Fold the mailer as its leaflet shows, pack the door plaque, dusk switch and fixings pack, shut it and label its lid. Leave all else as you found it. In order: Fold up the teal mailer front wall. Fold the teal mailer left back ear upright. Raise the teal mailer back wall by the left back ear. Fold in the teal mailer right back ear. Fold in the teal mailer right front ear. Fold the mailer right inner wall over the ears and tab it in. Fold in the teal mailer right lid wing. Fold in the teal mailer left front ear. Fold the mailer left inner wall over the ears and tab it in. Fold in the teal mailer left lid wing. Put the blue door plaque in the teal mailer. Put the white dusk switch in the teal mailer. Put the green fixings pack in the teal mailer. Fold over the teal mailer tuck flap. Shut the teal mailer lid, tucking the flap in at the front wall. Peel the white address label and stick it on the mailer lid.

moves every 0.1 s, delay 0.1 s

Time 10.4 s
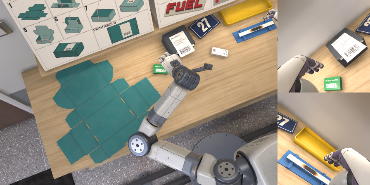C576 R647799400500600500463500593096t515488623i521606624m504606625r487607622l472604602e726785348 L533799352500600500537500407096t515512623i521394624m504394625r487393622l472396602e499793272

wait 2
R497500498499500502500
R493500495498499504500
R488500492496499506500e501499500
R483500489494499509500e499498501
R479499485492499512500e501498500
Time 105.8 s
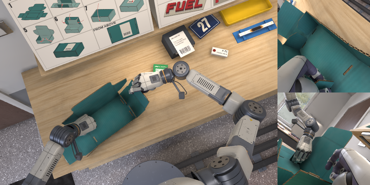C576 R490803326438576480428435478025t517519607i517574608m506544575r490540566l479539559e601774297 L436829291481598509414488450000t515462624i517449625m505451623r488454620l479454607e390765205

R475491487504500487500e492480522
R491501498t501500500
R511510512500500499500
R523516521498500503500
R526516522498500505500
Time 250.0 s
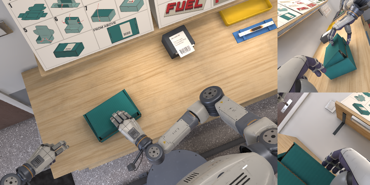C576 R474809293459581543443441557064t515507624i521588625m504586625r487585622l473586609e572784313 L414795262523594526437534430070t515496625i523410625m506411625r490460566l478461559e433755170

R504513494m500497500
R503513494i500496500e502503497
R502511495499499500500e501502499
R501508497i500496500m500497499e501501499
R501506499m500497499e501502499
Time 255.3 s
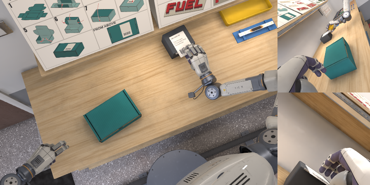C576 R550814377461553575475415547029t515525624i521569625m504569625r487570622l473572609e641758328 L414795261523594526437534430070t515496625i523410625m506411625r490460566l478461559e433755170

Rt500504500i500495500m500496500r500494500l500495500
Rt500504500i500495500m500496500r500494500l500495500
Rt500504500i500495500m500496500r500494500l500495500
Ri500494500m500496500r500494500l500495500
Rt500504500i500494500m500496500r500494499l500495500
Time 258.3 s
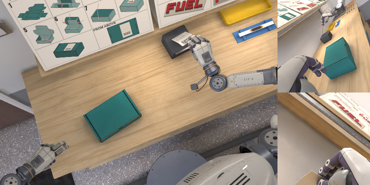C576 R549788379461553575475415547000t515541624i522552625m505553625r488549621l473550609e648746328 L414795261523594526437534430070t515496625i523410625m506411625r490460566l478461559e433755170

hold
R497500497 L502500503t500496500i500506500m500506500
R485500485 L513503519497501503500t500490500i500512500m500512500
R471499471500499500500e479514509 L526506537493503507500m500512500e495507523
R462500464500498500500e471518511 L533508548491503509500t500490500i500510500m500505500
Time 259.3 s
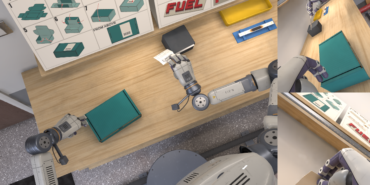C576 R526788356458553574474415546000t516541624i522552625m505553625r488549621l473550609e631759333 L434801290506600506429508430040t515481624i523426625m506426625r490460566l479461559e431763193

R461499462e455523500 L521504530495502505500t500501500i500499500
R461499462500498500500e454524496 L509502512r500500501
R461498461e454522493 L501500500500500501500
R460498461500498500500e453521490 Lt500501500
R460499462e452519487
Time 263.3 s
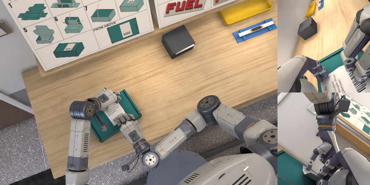C576 R474808297459567562462426556000t515541624i522551625m504553625r488549621l473550609e569789305 L464811315500600500427500431040t515482624i523426625m506427624r490460566l479461559e440773221

Lm500498502
Lt500498501
Li501498501
Rt501508497i499494497m500498499r500499499 Lt499498500
Rt500503499i500498499m500499500r500499500 Lt499498500m500497502
Rt500499500i500501500m500501500r500501500l500501500 Li499500500
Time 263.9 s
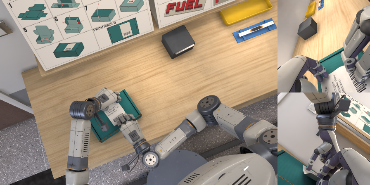C576 R474808297459568561462427557000t515541624i522551625m504553625r488549621l473550609e569789305 L464811315500600500427500431041t515482625i524425626m506427625r490460566l479461559e440773221

Rt500497500i500503500m500503500r500503500l500504500 Lt499497500m500496502
Rt500495500i500505500m500505500l499505500
Rt500488500i500512500m500510500r500514501l500513500
Rt500488500i500510501r500511500 Li501500500m501495502
Rt500489499r500511500l500508500
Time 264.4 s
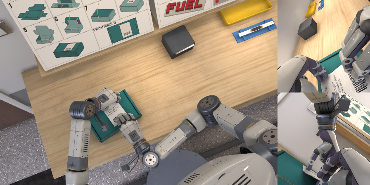C576 R474808297459568561462427557007t515536624i522557625m504559625r488554621l472556609e569789305 L464811315500600501427500431041t515482625i523425626m506427625r490460566l479461559e440773221

Rt500492499l500506500 Lt499497499
Rt500494500 Li500501499
Lt498496499m500494502
R500498498t500497501
R500496499t500502501 Lt498496500m499494503
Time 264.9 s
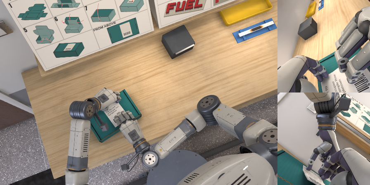C576 R474808297459568561462427557024t515525624i522564626m504564625r488565621l473567609e569789305 L464811315500600501427501431040t516481624i524426625m507427625r490460566l479461559e440773221

R501497499t500505500 Li500499501
R502498498t500505500 Lt498497500
R503499496
R503498496t500502500e503504495
R504498494e505507493
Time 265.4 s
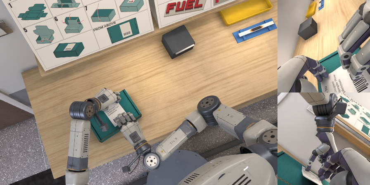C576 R475806295459568561462427557021t515528624i522564626m504564625r488565621l473567609e570790304 L464811315500600501427501431040t515481624i524425626m506426625r490460566l479461559e440773221

R504497494e506508491
R504498494e506508491
R504497494e505506491
Re503504494 Lm501494503
hold
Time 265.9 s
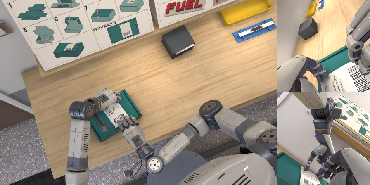C576 R478804292459568561462427557020t515529624i522564626m504564625r488565621l473567609e572793300 L464811315500600501427501431040t515481624i524425626m506426625r490460566l479461559e440773221

Lm501493502
hold
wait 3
R499501503 Li500501500
hold
Lt499499500
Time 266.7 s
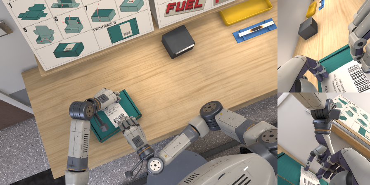C576 R478804291459568561462427557020t515529624i522564626m504564625r488565621l473567609e573793300 L464811315500600501428501431040t515480624i524425626m506426625r490460566l479461559e440773221

Li500501499
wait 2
R512496507t500488500i499512500m500512500r500511500l500512500
R526492512t500480500i499520499m500515500r500515501l499517500e527504510 L500508499i500499501m500493503
R535489516m500516500l500515500e537506509 L500502499t499500500
R535489519i500510500m500511500r500512500 L502496497
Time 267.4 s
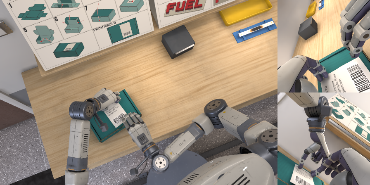C576 R485802294459568561462427557046t515516625i521578625m504576625r488576622l472580610e578794302 L464811315500600501427501431039t515479624i524425625m506425625r490460566l479461559e440773221

R533492530497497497500l501504500 L510495485t500501500
R532495541494494494500 L517498473t501501500m500498500
R532496547493493493500e553473541 L515506476t501501500m500505498
R532496548492492494500e553466540 L508512489m500506498
R532497549492492494500e555461536 L501511499m500505498
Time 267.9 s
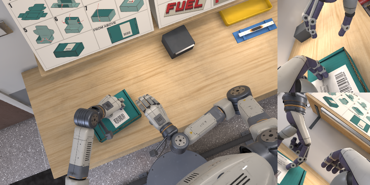C576 R501799312460576552452435559060t515509624i521584626m504584625r488585622l473587610e600789315 L469811307500600500427500431042t515480624i524425626m506422626r490460566l479461559e439774214

R531498549492492493500e556457530 L499507500m500503499
R530498549492492493500e554452524 L498500499m500502500
R528497546492493493500e550452518 L500494496m500502500
R519497529495496496500e532469509 L510493483m500502500
R509498512 L520496470m500500501
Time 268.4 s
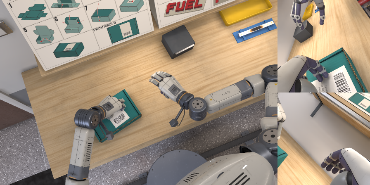C576 R516798335464586536438449560060t515509624i521584626m504584625r488585622l473587610e627767329 L470810306500600500427500431040t515481624i524425626m506426625r490460566l479461559e439774213

L516506474
R499500499500500500500 L507512488m500499500
L501512499
hold
hold
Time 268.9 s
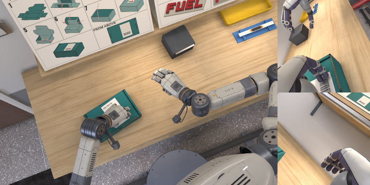C576 R517798336464586535437450559060t515509624i521584626m504584625r488585622l473587610e630764330 L475812298500600500427501431040t515481624i524426625m506427625r490460566l479461559e439775205

Lm500498501
hold
hold
Lm500497501
R500500501
hold
hold
R499500500 Lt499498501m500496502
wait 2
Lt499499500
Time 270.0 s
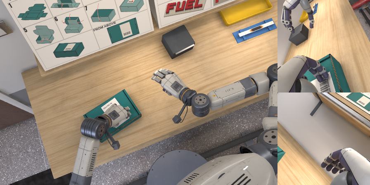C576 R518797335464586535437450559060t515509624i521584626m504584625r488585622l473587610e630764330 L475812298500600500427500431040t515481625i524426626m506427625r490460566l479461559e439775205

L499502501t499511500i500489500m501484501
L499494501t499518499i500485500m501477500
L499486501t500519499m501475500
R500500501 L500480501t500508499m500489499
L490482493501499499500t501501500m499503500
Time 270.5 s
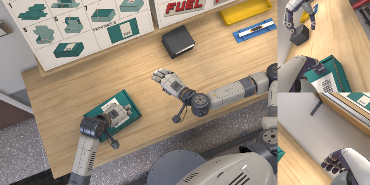C576 R517798336464587535437450560060t515509624i521584626m504584625r488585622l473587610e630764330 L475808299500600500427500431075t515497624i524411626m507403625r490460566l479461559e438774206

L471487481503499496500m499508500
L454491472505498494500
L448492469506498494500t500499500
L449492469506498494500
L450492470506498494500
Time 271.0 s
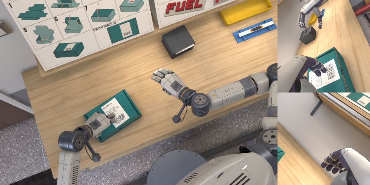C576 R517798336464586535437450559060t515509624i521584626m504584625r488585622l473587610e630764330 L458802288507599507430510430071t515496625i524411626m506410625r490460566l479461559e434767192

L450493470506498494500
L449493469506498495500
L450493469506498495500
L450493469506498494500e499482479
L450493470505498494500
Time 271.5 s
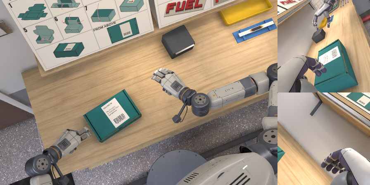C576 R517798336464586535437450560060t515509624i521584626m504584625r488585622l473587610e630764330 L433798273517597519434525429070t515496625i524411626m506410625r490460566l479461559e433757174

L450493470505498495500
L461495476504499496500
L479497487502499498500
hold
hold
